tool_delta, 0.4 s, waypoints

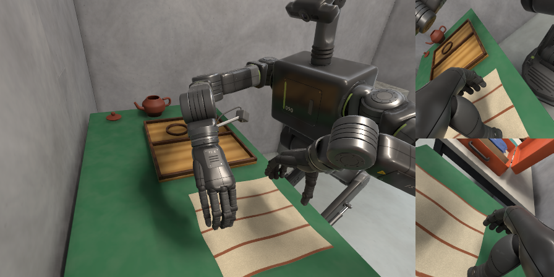R 40 386 366, 1 100 -2, 35 -2 -94, 80, tips 14 0 124, 21 94 126, 4 94 125, -12 95 122, -28 96 107. L 226 386 435, -1 100 2, 36 2 -93, 80, tips 15 1 124, 21 -94 125, 4 -95 125, -12 -95 122, -28 -95 107. Base. Camera 466, 2 51 86, 100 -4 0

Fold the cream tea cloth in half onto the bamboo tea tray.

R500498565500500500499t500500500i500500500m500500500r500500500l500501500 L499501565500500500499t500500500i500499501m500500500r500500500 B500500500
